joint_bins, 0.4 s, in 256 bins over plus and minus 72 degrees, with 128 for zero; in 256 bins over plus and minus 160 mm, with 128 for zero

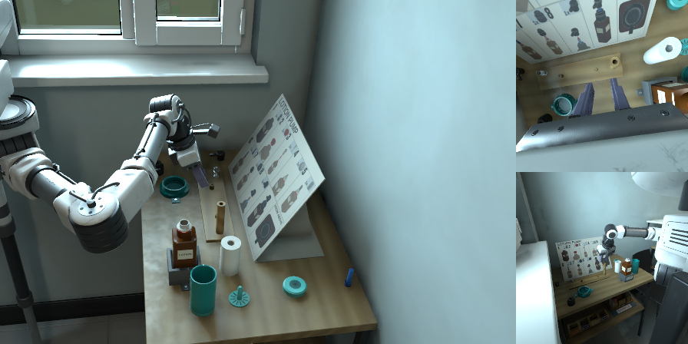R joints 56 94 -78 132 79 -87 -110, 667 77 174, 39 5 -92, 12 -99 -1, 30. Torso joints 603. Base. Camera 630 -1057 1034, 13 80 -59, 99 -10 8

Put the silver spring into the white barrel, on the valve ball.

104 125 118 117 116 135 128 71 128 128 128 128
